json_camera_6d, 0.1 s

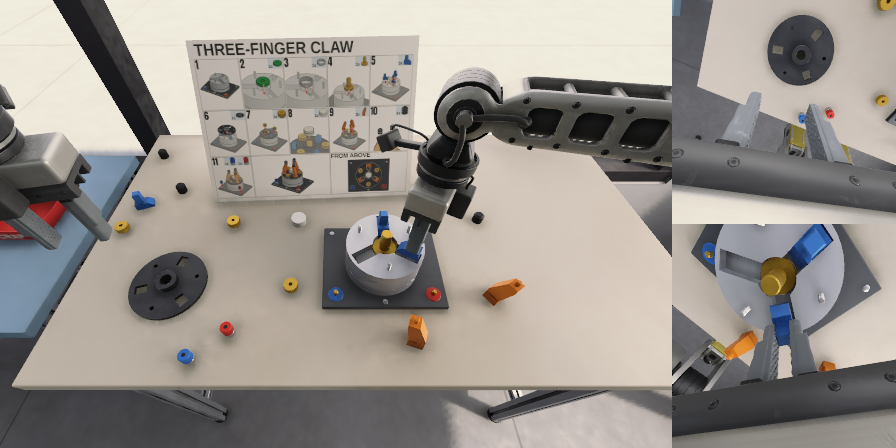R 123 25 465, -8 72 69, 50 -57 65, 13. L -313 11 367, 0 62 79, 98 -17 14, 47. Base. Head 0 52. Camera 488, 0 -62 -78
{"right": {"position": [0.123, 0.025, 0.465], "rotation": [-0.865, -0.393, 0.313, 0.496, -0.575, 0.650], "gripper": 0.013}, "left": {"position": [-0.313, 0.011, 0.367], "rotation": [-0.216, -0.767, 0.604, 0.976, -0.168, 0.135], "gripper": 0.047}, "base": [0.000, 0.000, 0.000], "head": [-0.001, 0.902]}

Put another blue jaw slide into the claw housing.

{"right": {"position": [0.122, 0.028, 0.469], "rotation": [-0.865, -0.392, 0.313, 0.496, -0.576, 0.649], "gripper": 0.000}, "left": {"position": [-0.313, 0.011, 0.367], "rotation": [-0.216, -0.767, 0.604, 0.976, -0.168, 0.135], "gripper": 0.047}, "base": [0.000, 0.000, 0.000], "head": [-0.001, 0.901]}
